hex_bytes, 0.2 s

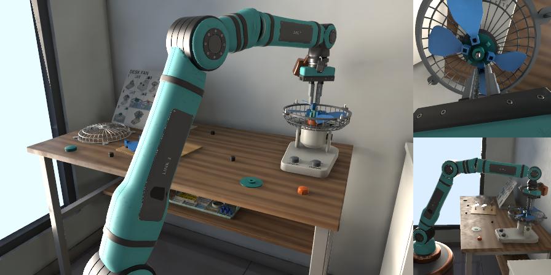R 394 231 1120, 1 100 -1, -100 1 -2, 13. Base. Camera 441, 0 32 95, 100 0 0

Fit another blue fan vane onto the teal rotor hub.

806800871800800800FF6800800800
